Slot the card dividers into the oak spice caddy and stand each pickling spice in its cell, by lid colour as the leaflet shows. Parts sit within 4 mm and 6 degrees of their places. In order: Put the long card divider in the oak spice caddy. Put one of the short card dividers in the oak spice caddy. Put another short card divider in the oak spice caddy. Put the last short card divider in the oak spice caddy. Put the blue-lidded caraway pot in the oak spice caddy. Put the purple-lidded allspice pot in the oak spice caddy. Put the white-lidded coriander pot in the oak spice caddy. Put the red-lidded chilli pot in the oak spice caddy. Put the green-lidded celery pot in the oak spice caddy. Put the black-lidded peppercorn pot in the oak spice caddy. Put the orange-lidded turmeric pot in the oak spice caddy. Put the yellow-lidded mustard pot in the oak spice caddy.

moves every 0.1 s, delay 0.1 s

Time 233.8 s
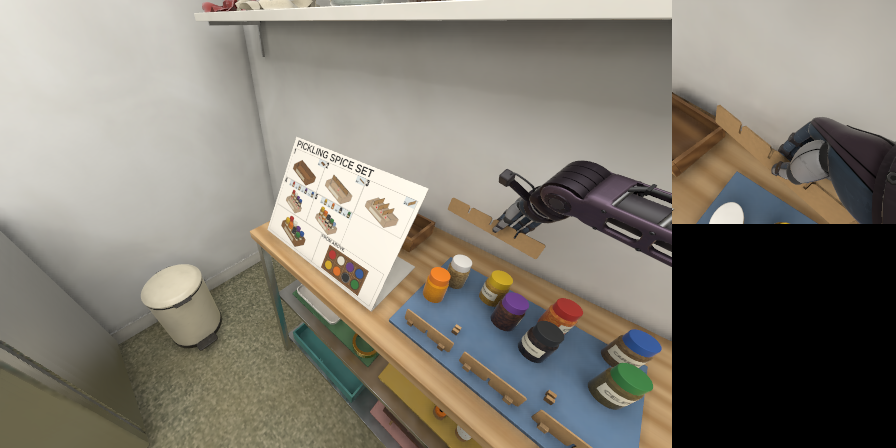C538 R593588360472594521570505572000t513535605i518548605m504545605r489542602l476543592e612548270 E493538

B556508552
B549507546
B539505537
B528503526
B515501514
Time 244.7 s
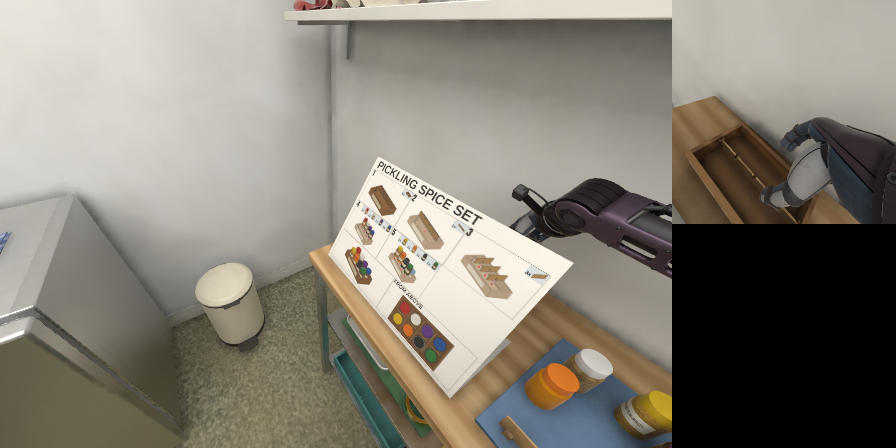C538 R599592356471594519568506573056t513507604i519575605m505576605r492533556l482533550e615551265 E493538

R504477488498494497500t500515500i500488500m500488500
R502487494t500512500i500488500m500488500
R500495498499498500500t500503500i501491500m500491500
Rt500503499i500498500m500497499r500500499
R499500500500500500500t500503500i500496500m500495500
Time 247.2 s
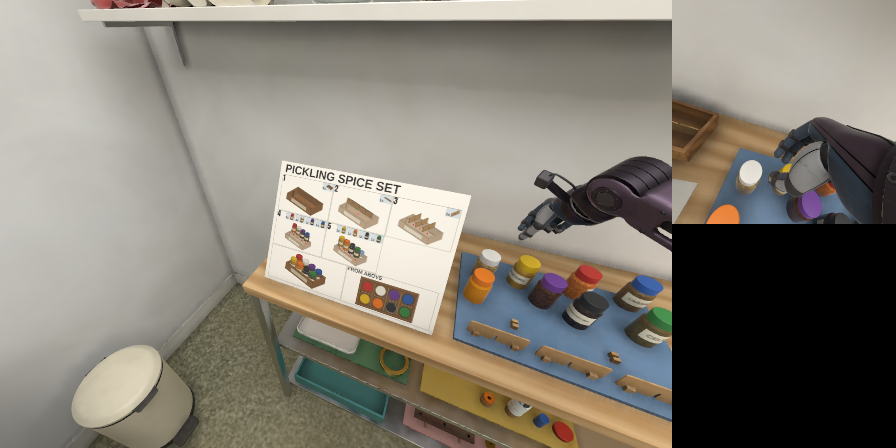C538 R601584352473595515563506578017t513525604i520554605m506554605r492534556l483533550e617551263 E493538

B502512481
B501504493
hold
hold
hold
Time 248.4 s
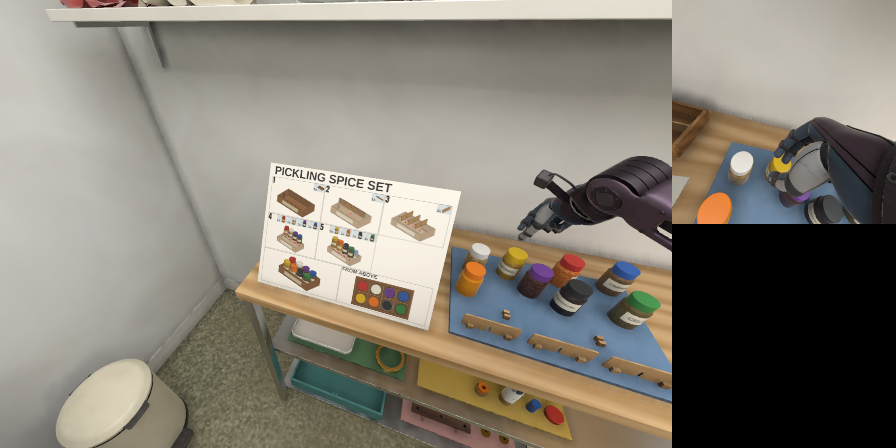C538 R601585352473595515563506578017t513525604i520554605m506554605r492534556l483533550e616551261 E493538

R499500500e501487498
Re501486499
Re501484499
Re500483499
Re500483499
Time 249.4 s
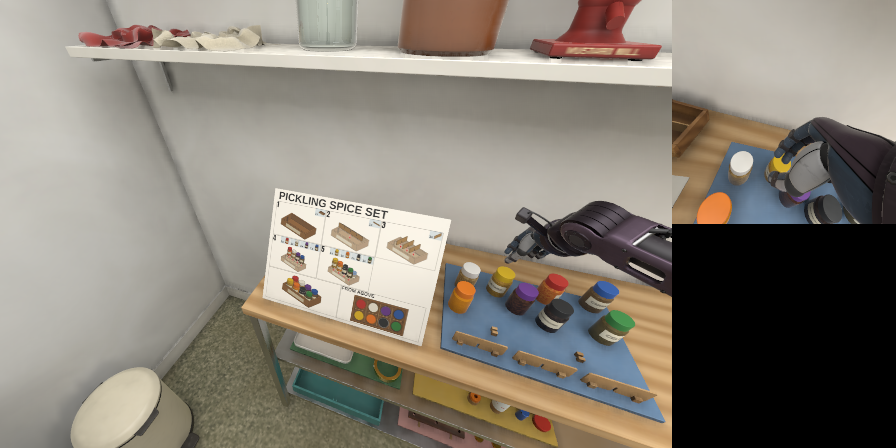C538 R601602352473595515563506577017t513525604i520554605m506554605r492534556l483533550e616554261 E493538

hold
hold
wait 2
E499500
E484500
E456500
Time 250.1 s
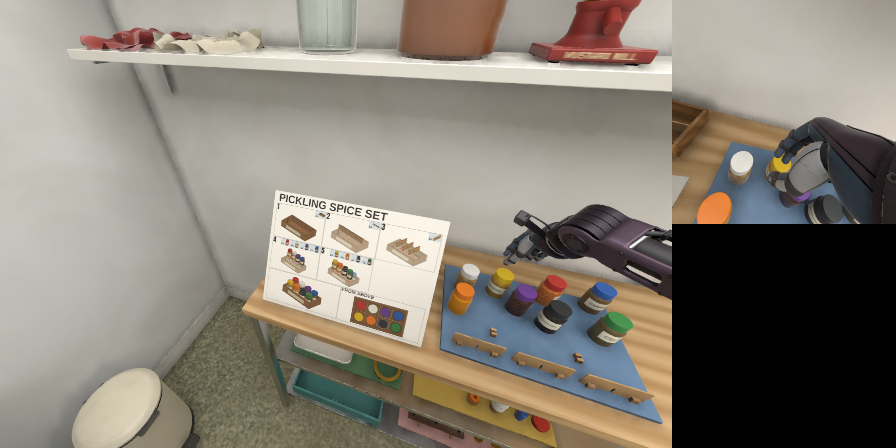C538 R601603352472595515563506578017t513525604i520554605m506554605r492534556l483533550e616554261 E493538

E421500
E393500
E379500
E383500
R499499499 E404500
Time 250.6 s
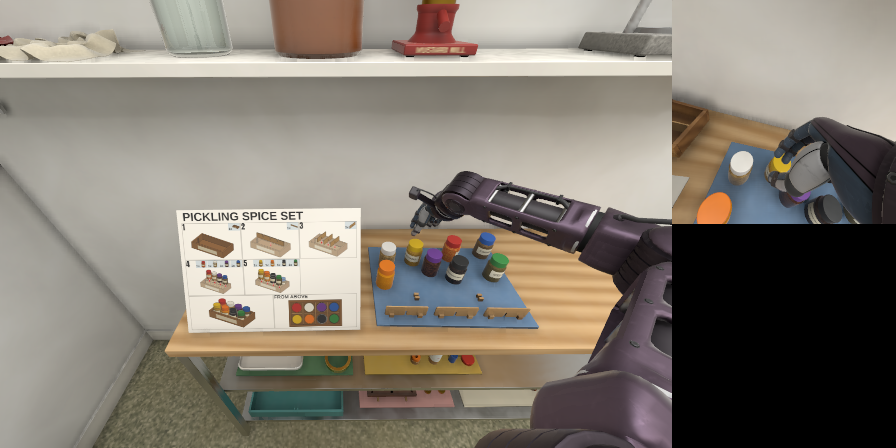C538 R544603380469595503527506596017t513525604i520554605m506554605r492534556l483533550e594554303 E470538

E439500
hold
hold
hold
hold
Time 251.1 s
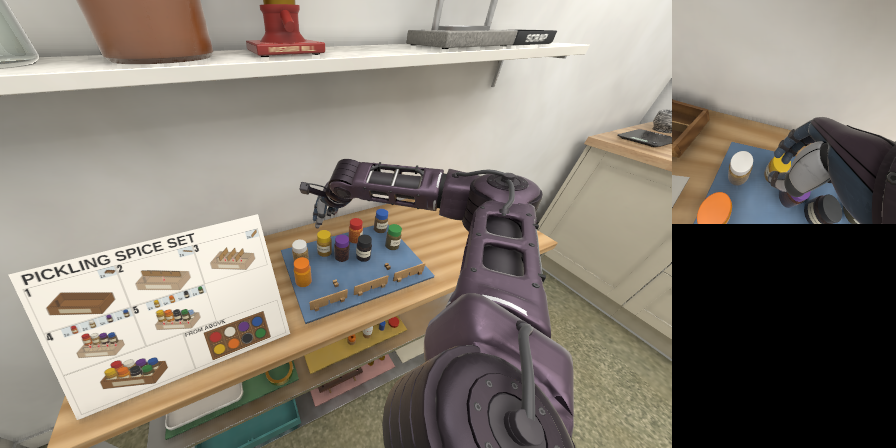C538 R491603385470595492493506600017t513525604i520554605m506554605r492534556l483533550e564554329 E450538

hold
hold
R504504488501497497500
R508510475503494493500
R513515463504491490500
R515517457505489489500
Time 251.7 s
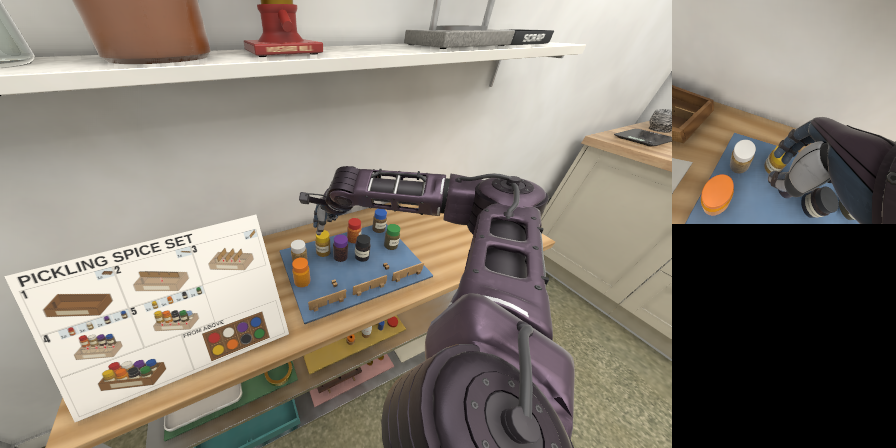C538 R493606379476597493488504599017t513525604i520554605m506554605r492534556l483533550e566555328 E450538

R516519454505488488500
R515520455504488488500
R513521458504489489500
R512523464503491491500
R507525478502494494500
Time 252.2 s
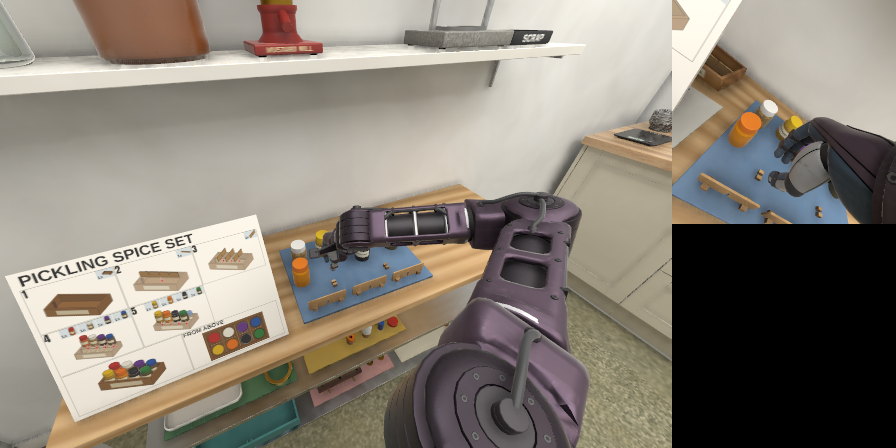C538 R501616357496600499469499595017t513525604i520554605m506554605r492534556l483533550e575558322 E450538

R503524490
R500515498
hold
hold
hold
hold
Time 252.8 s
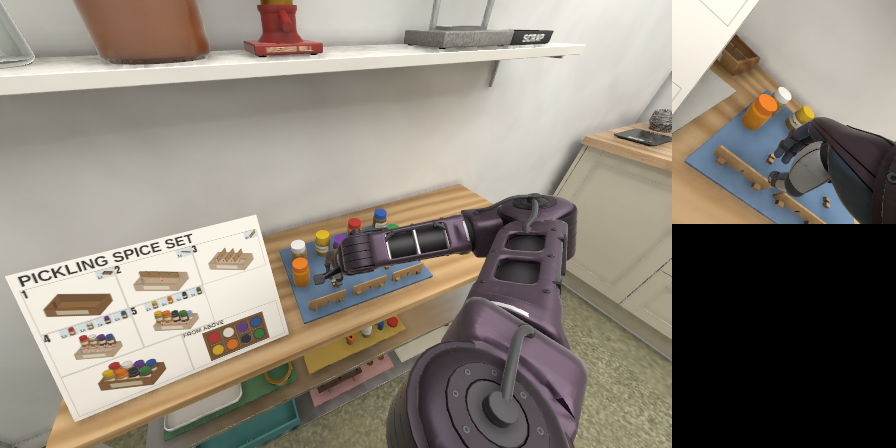C538 R503624354500600500465500594017t513525604i520554605m506554605r492534556l483533550e575558322 E450538

R499500500
R498500500
hold
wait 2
R499510499
R499521499t500504500i500495500m500495500
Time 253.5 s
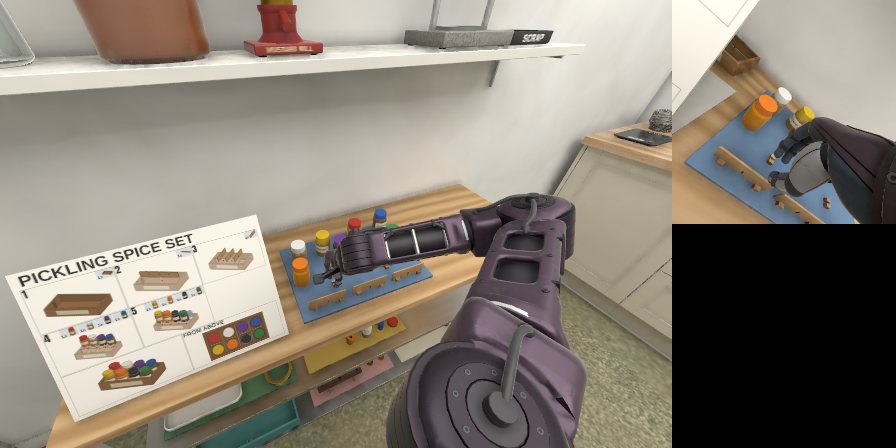C538 R503624354500600500465500594017t513525604i520554605m506554605r492534556l483533550e575558322 E450538

R498528499
R498528499i500495500m499495500
R499524499t500503500i500495500m499495500
R499519499t500503500i500495500m500495500
R499510499t500503500i500494500m500495500
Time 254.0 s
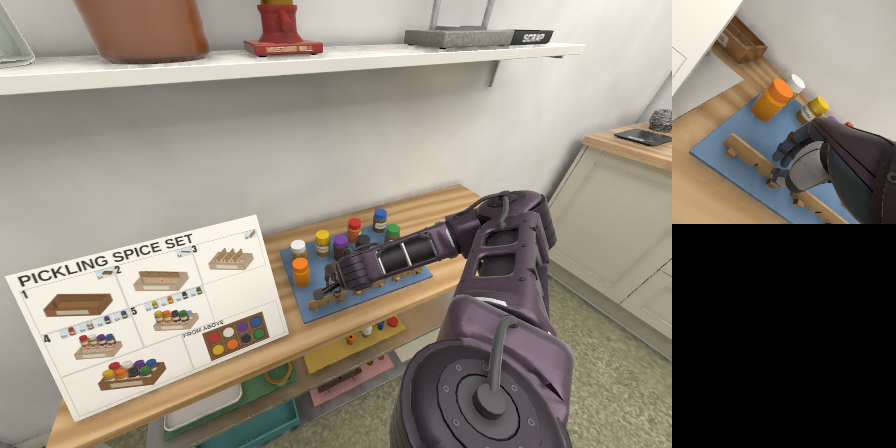C538 R502637354500600500465500594006t513529604i520548606m505548605r492534556l483533550e570559326 E450538

Rt500504500m500495500
R500500499t500499500i500498499m500499500
Rt500505498i499497498m500499498r500500499
Rt501510496i498496497m500497497r500500497l500500498
Rt501512496i498495498m500496498
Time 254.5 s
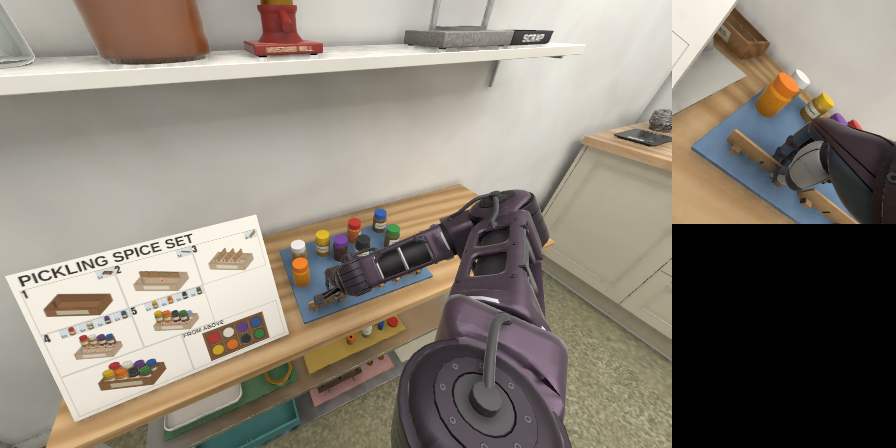C538 R502639354500600500465500594001t513530604i520543605m505544605r492534555l483533550e568560327 E450538

Rl500500498
Ri499494498m499495498r500500498l501500498
Rt501509497r500500498
Rr500500498l500500498
hold
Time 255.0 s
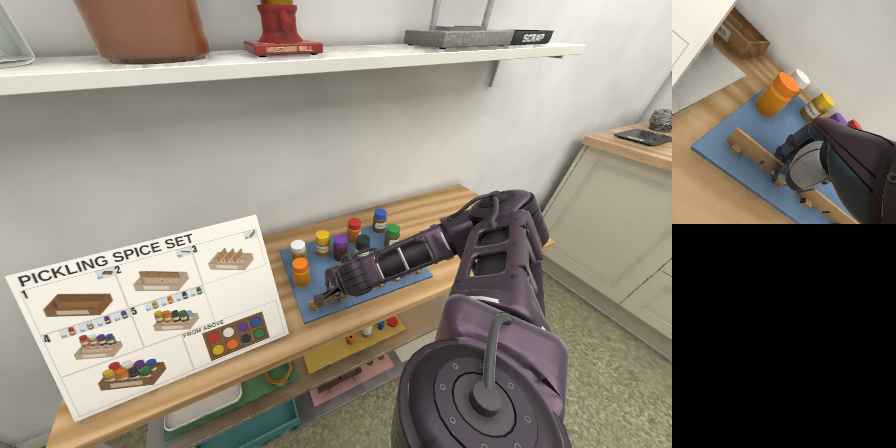C538 R502639354500600500465500594000t513532604i520544605m505544605r492534552l483533547e568560327 E450538

Rr500500498l500500498
R499493499
R499486500r500500498l500501498
R500476500
R500467499
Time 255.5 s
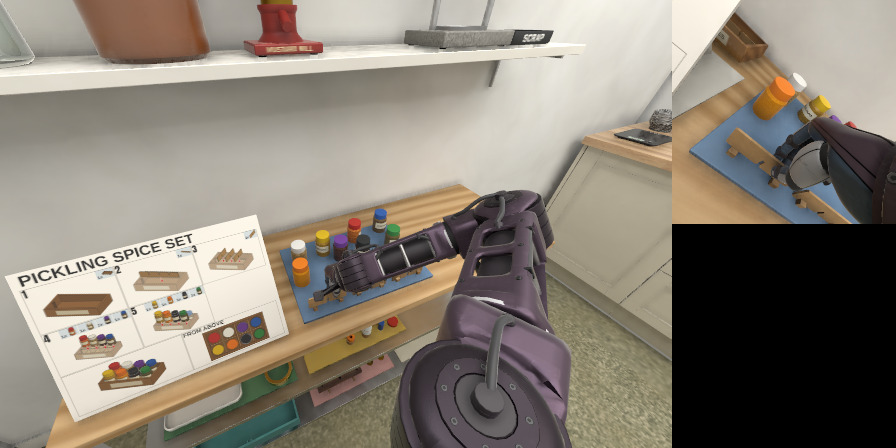C538 R502636354500600500465500594000t513532604i520543605m505544605r492534549l482533544e569559326 E450538

R500460500r499501499l500501499
R501457503500498500500
R504458510500493500500
R509462518500488500500
R512469524500485500500r500501499l500501500e515502485
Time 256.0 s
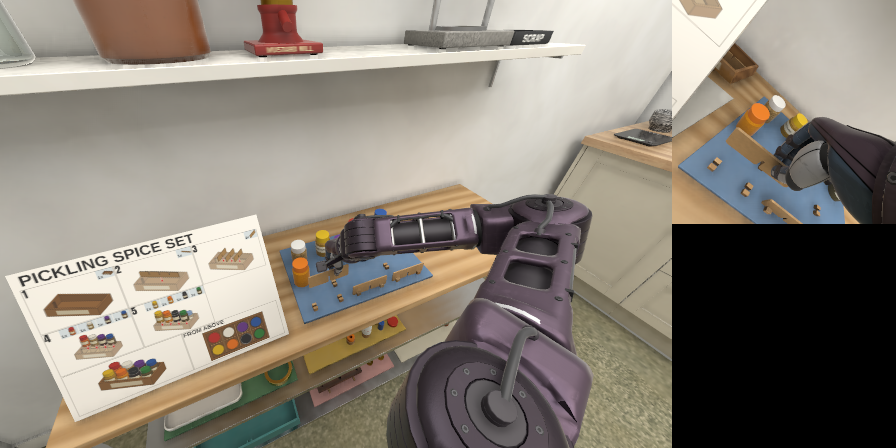C538 R504616357500600500459500591000t513532604i520543605m505544605r491534548l482534543e577558320 E450538

R513476527500483500500e509504490
R513480528500483500500
R513481528500482500500
R514481527500482500500
R513481526501483500500
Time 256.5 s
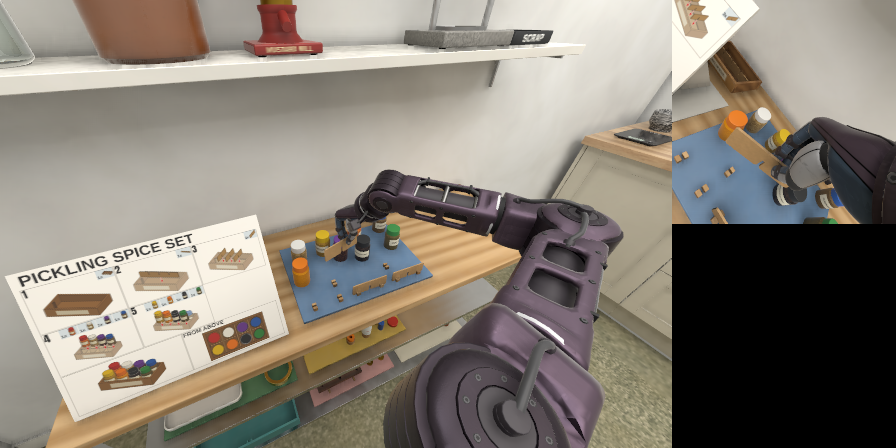C538 R511604370499600499435500576000t513532604i520543605m505544605r491535547l482535543e582558315 E450538

R511483523501485499500
R508487518501488499500
R504493510500493500500
R501497503
R500499499
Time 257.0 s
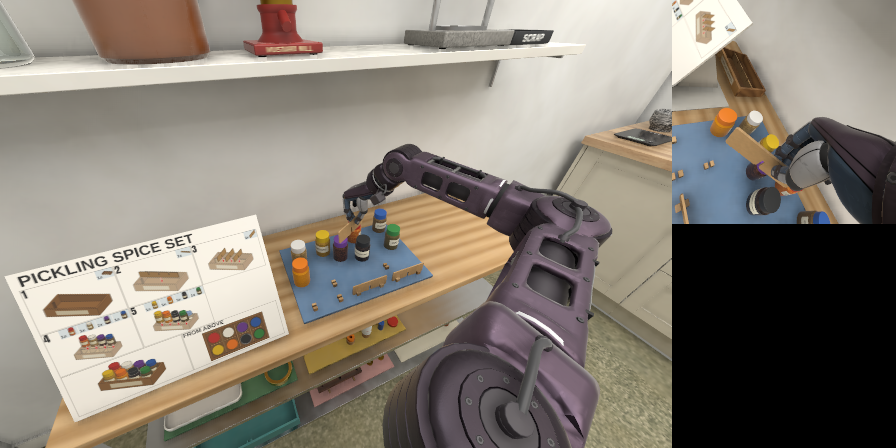C538 R515598380499600500421500561000t513532604i520543605m505544605r491535547l482535543e579557318 E450538

hold
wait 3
R500501499
hold
hold
hold
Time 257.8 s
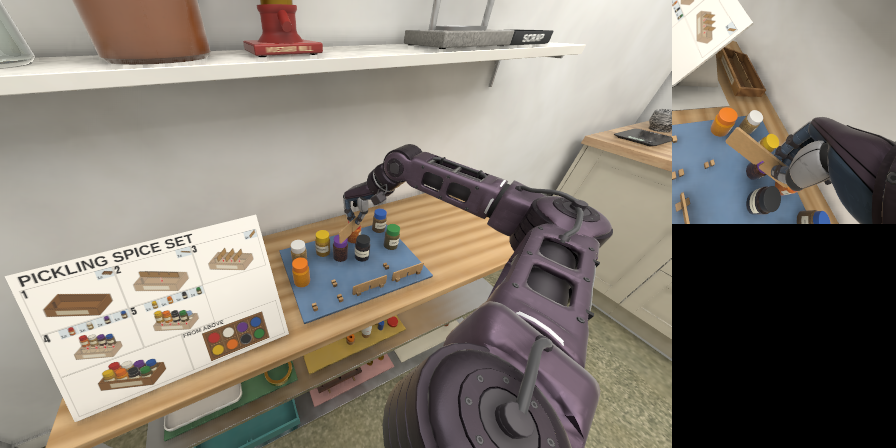C538 R516598380499600500421500561000t513532604i520543605m505544605r491535547l482535543e579557318 E450538

B501500502
B504498511
B509496523
R498501501500500499500 B514494536
R497501501 B518493548
B521491557
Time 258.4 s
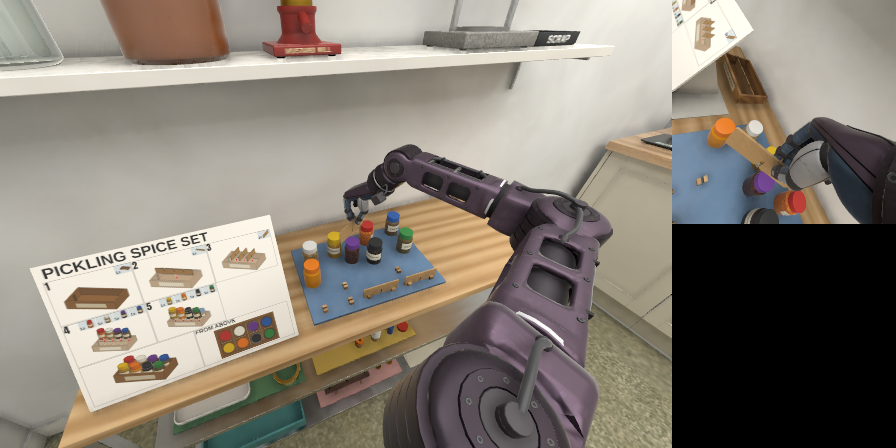C538 R516598380500600500421500561000t513532604i520543605m505544605r491535547l482535543e579557318 E450538

B525490565
B527490571
B529490575
B529489576
B529489576
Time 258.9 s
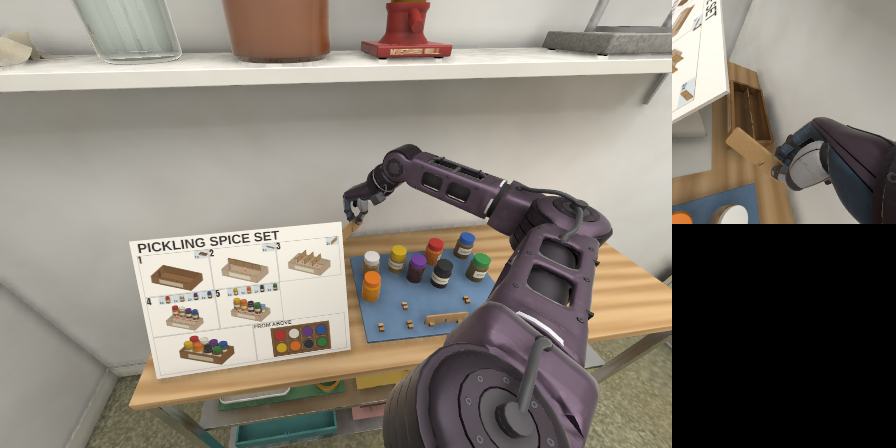C538 R516598379500600500421500561000t513532604i520543605m505544605r491535547l482535543e579557317 E450538

B527490572
B525491566
B522491557
B518492547
B514494537
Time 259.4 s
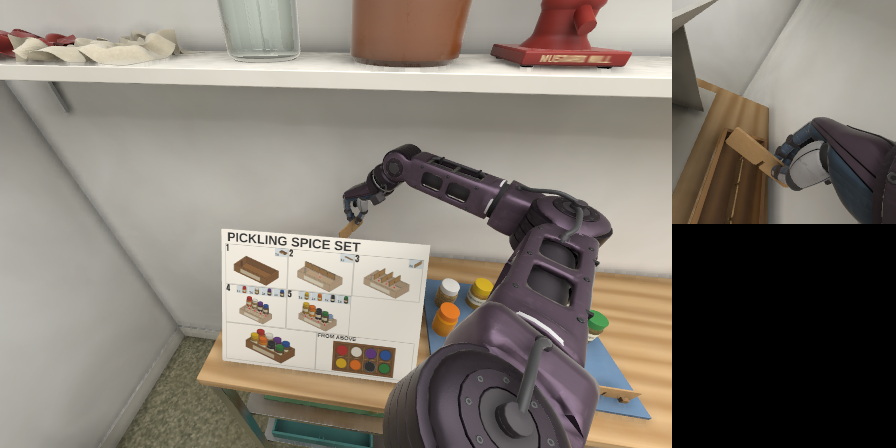C538 R516598379500600500421500561000t513532604i520543605m505544605r491535547l482535543e580557317 E450538

B509497525
B504499511
hold
hold
hold
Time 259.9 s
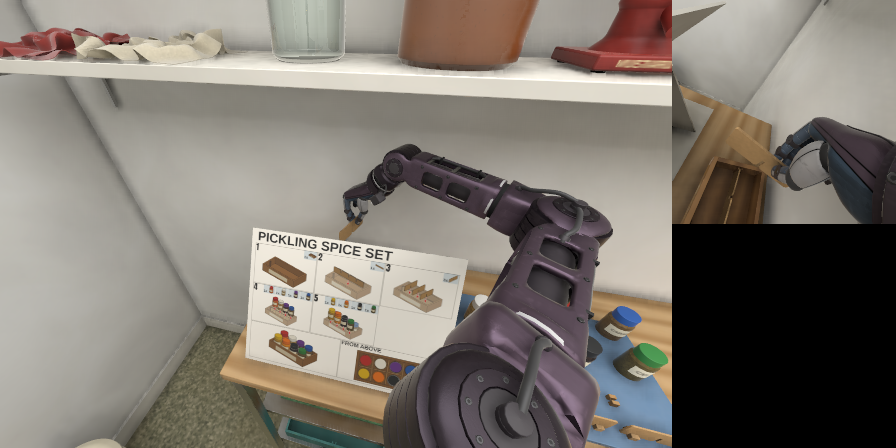C538 R516598379500600500421500561000t513532604i520543605m505544605r491535547l482535543e580557317 E450538

hold
hold
hold
hold
R502508501500496501500
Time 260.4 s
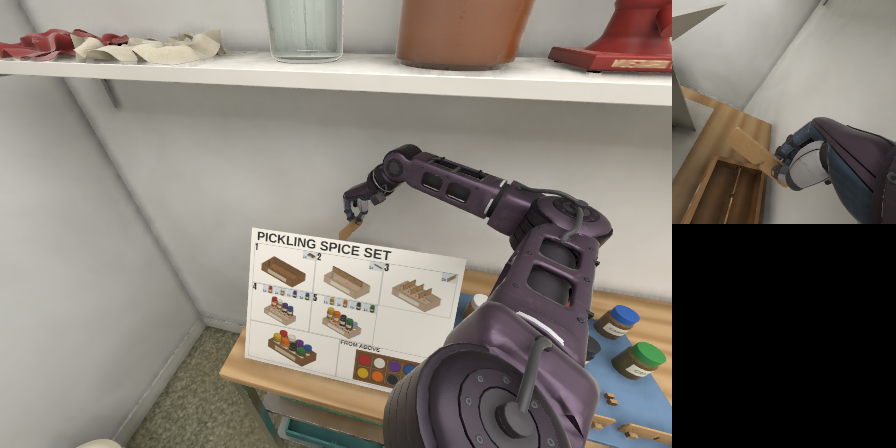C538 R516598380500600500421500561000t513532604i520543605m505544605r491535547l482535543e579557318 E450538

R504518503500491502500
R506526505499487504500
R506530505498484504500
R507532506499483504500
R506533506499484504500
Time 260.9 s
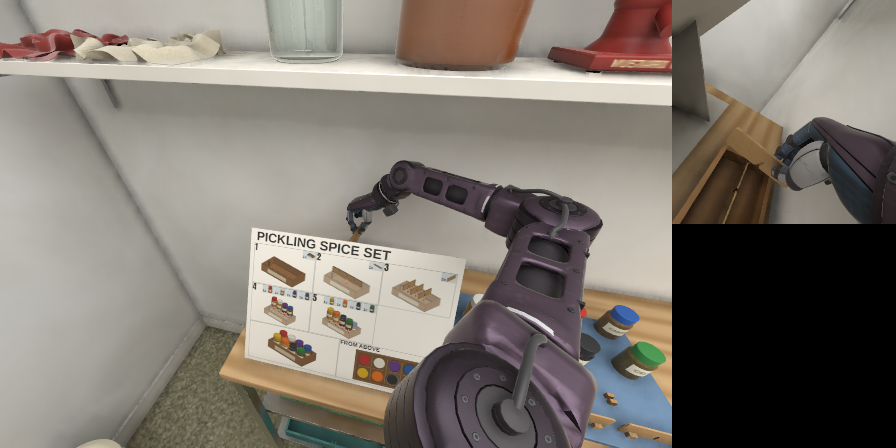C538 R518609382495600497410497544000t513532604i520543605m505544605r491535547l482535543e578558319 E450538

R504533504500489503500
R502532502500494502500
R501528500
R500524499501499500500
R500514499
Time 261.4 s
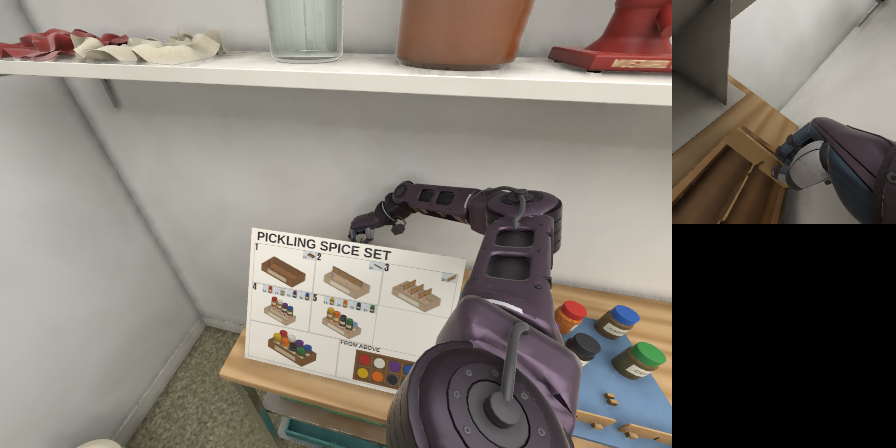C538 R520625383492600496405493532000t513532604i520543605m505544605r491535547l482535543e572558324 E450538

R500505499
hold
hold
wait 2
R499499498
R499498498
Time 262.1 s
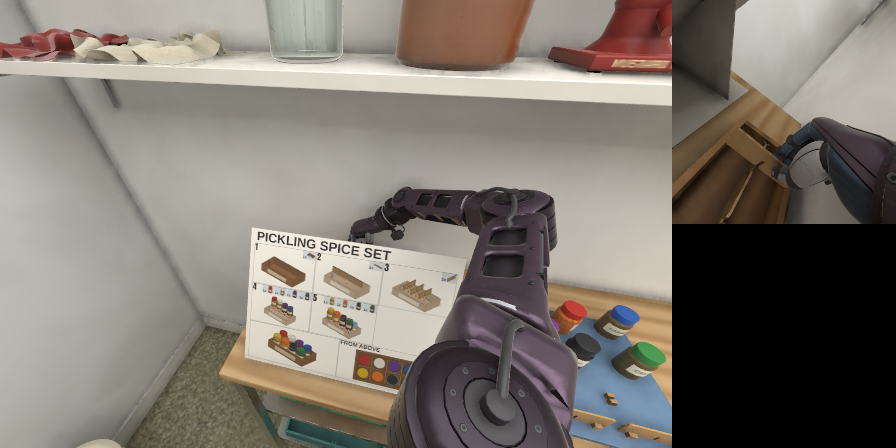C538 R520628383492600496405493531000t513532604i520543605m505544605r491535547l482535543e571558325 E450538

hold
hold
R499499499
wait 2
R499501499500500501500
R500504500
R500506500500499501500
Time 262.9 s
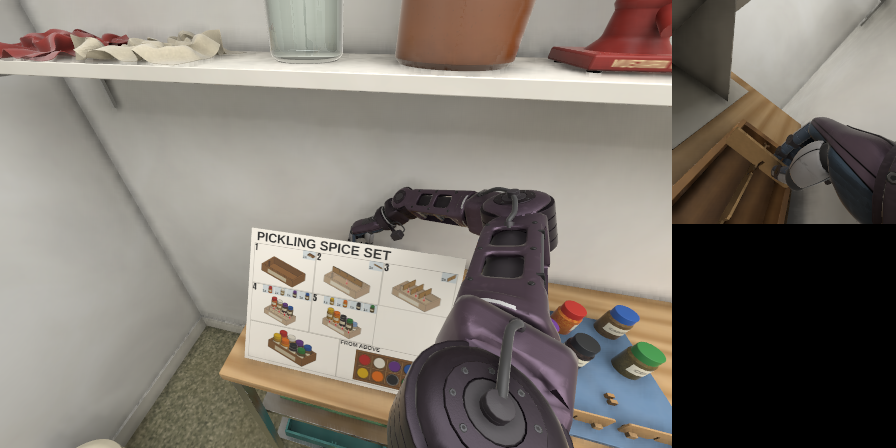C538 R520628383491600496405493531000t513532604i520543605m505544605r491535547l482535543e571558325 E450538

R500506500
R500505500i498495498m500494497r500501500
R500505500501500499500
R499505499503500499500
R498505498505501499500
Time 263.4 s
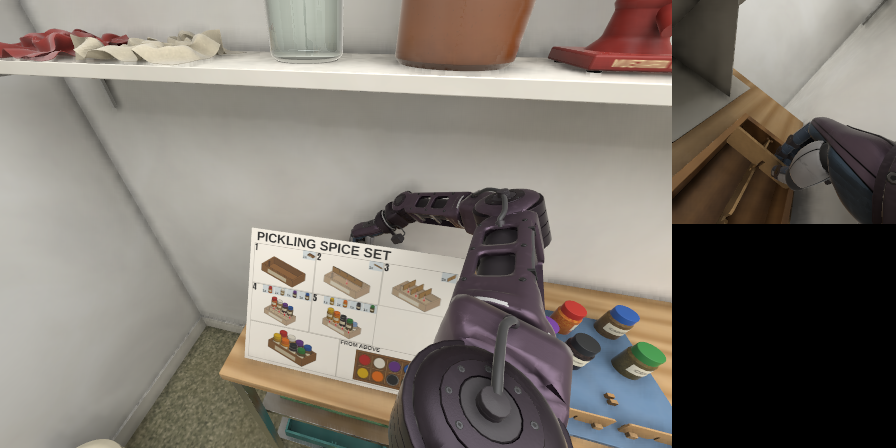C538 R520631384491600497405492530000t513532604i519544605m506544605r491536547l482535543e569559326 E450538

R499505497505501499500
R500505497504500499500
hold
R499501498
hold
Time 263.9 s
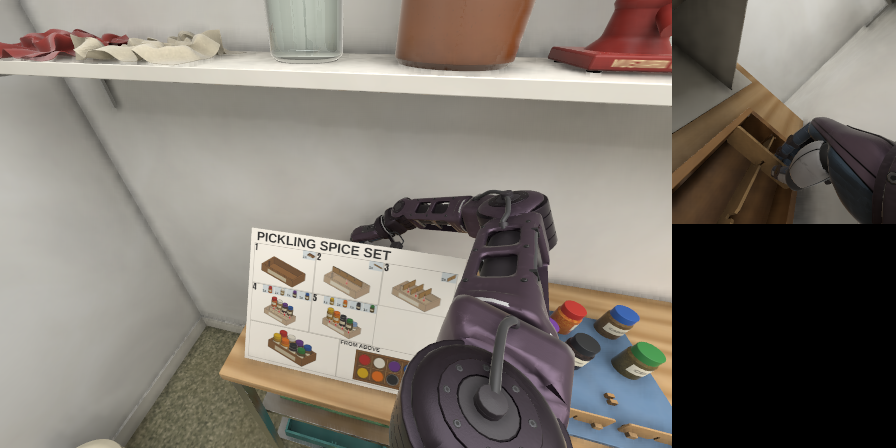C538 R520634383492600503405492530000t513532604i519544605m506544605r491536547l482535543e570559325 E450538

hold
R499499499
R499501499500499500500
R499505499499497500500
R500510499499496500500
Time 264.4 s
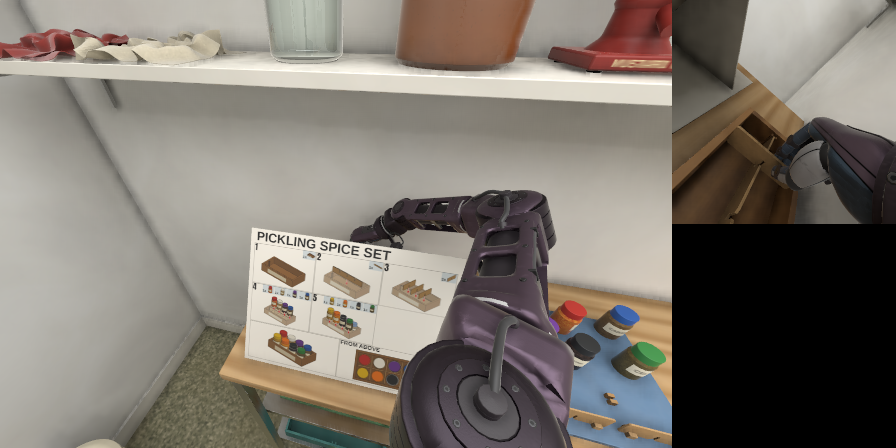C538 R520635383492600503405492529000t513532604i519544605m506544605r491536547l482535543e570559325 E450538

R500514499
R499513499
R499507499
hold
hold
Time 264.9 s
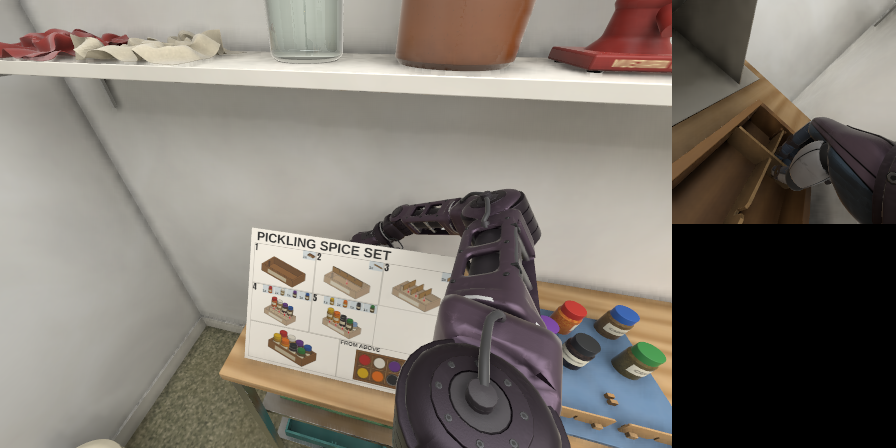C538 R520640383492600502404492526000t513532604i519544605m506544605r491536547l482535543e566560328 E450538

Rt501508497i500497499m499496498
R500499499t500503499i500499499m500499499
Rt500499500i500501500m500501500
R499499499t500497500i500503500m500503500
Rt500495500i500505500m500505500
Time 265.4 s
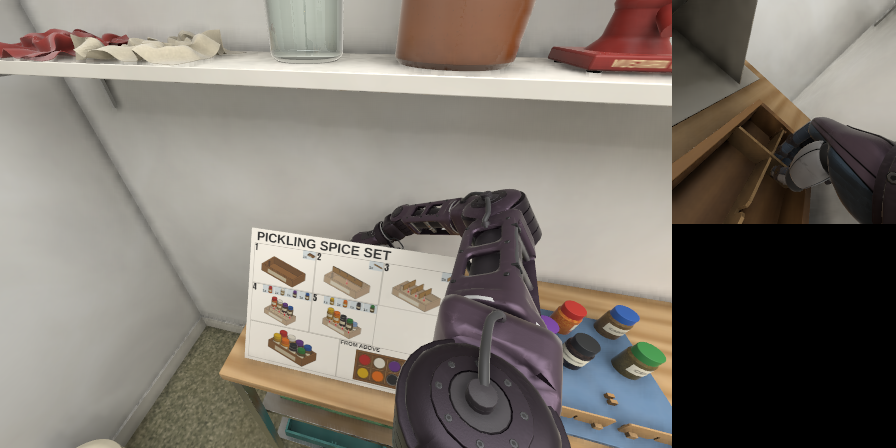C538 R520640383492600502404492527001t513531604i520545605m506545605r491536547l482535543e566560328 E450538

R499496499t500491500i500509500m500509500r500498502l501498502
R499484499t500495500r500497503l500499502
R499471499r500500504l500498505
R499461499t500501501i500501500r500500503l500499503
R500458497r500500502
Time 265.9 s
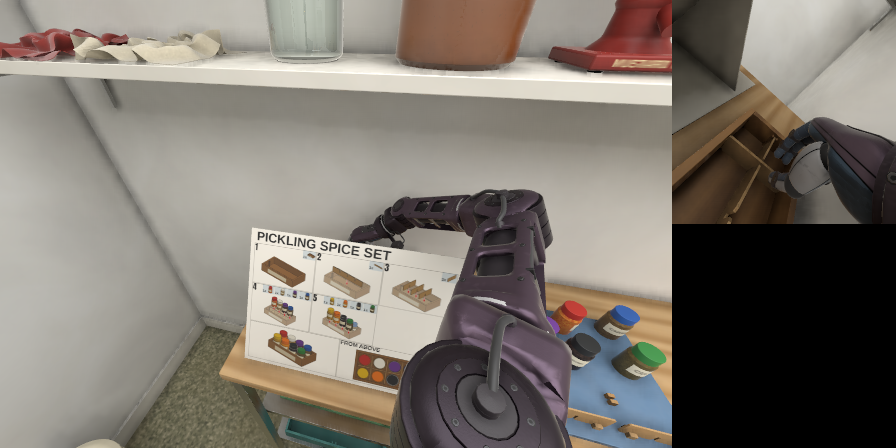C538 R520632383492600502404492526017t513524604i520554605m506554605r492534551l482533546e569559326 E450538

R502463492r500500502l501500501
R503473488r500500502
R502485490l500500501
Rr500500502l500500501
Rt500499500l500500501
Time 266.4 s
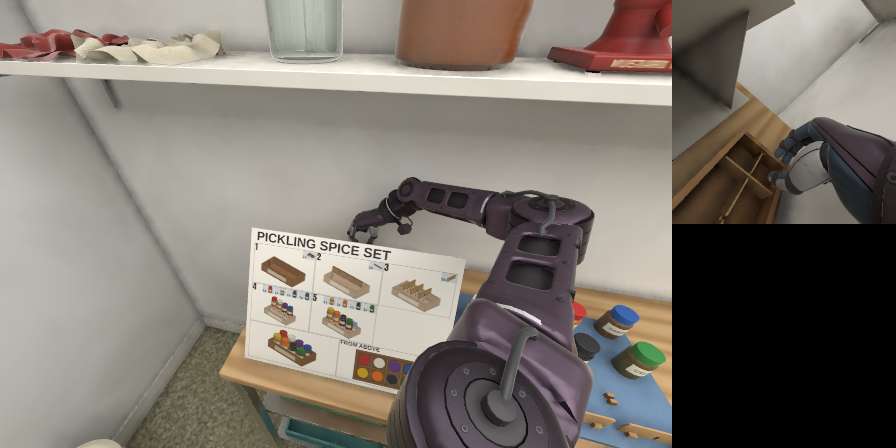C538 R521618380492600502404492527016t513525605i520554605m506554605r492534554l482533548e577558320 E450538

R499500500l500500501
Rl500500501
hold
hold
B499500493
B498501482
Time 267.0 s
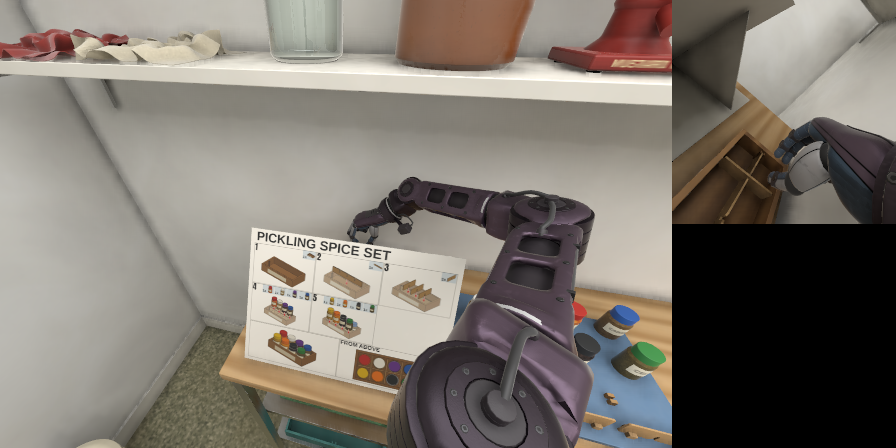C538 R521618380492600502404492526017t512524605i520554605m506554605r492534555l482533550e577558319 E450538

B496502469
B494503456
B493504445
Rr500499501 B492504437
B492504431
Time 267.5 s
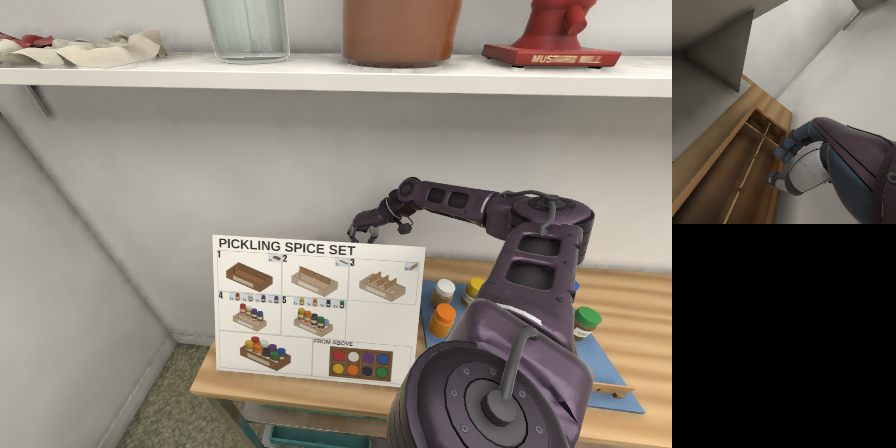C538 R521618380492600502404492526017t512524605i520554605m506554605r492534555l482533550e575558321 E450538

B491505426
B491505424
B490505424
B491505427
B492505432
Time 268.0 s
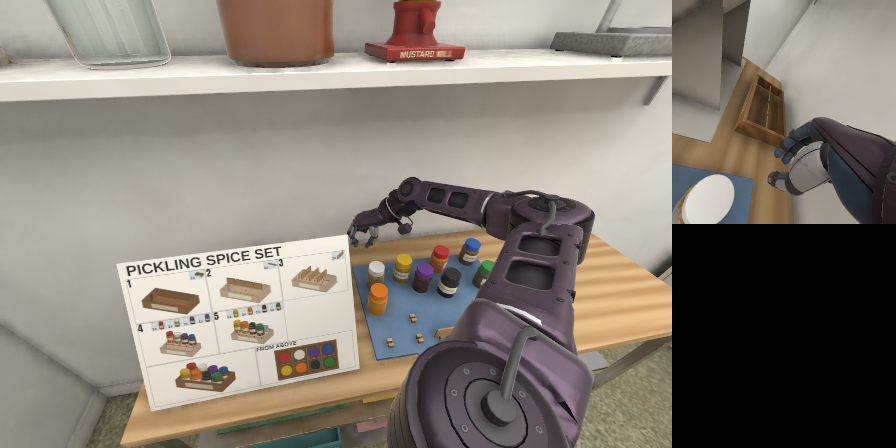C538 R521618380492600502404492526017t512524605i520554605m506554605r492533556l482533550e574558322 E450538

B493504440
B494503450
B495502461
B496501473
B498501486
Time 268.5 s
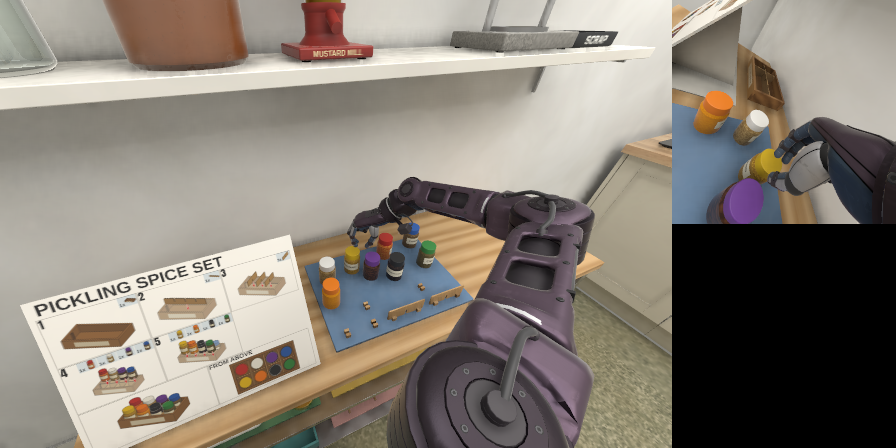C538 R521618380492600502404492526017t512524605i520554605m506554605r492533556l482533550e576558320 E450538

hold
hold
hold
hold
hold
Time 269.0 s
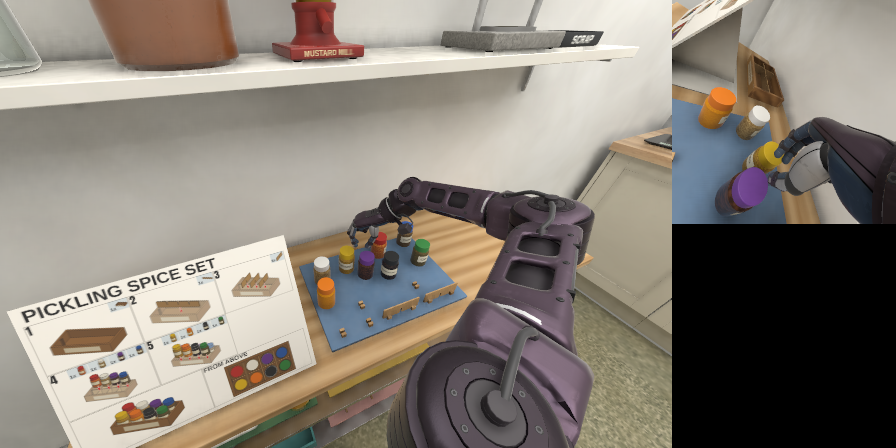C538 R521618380492600502404492526017t512524605i520554605m506554605r492533556l482533550e578558319 E450538

hold
R504499494500505499500
R509499488499510499500
R515499482499514499500
R517498479499516499500
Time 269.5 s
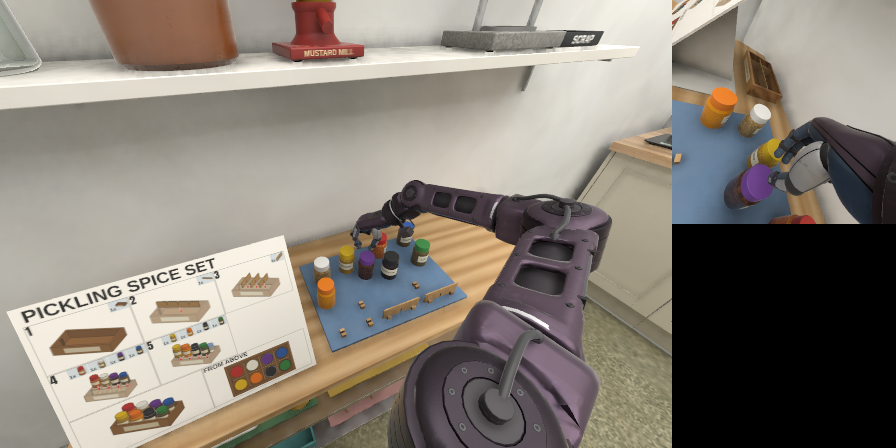C538 R524618377493600502407493535017t512524605i520554605m506554605r492533556l482533550e580557316 E450538

R517498478499517499500
R517499478499518499500
R517499479499518499500
R517499479499518499500
R517499478499517499500
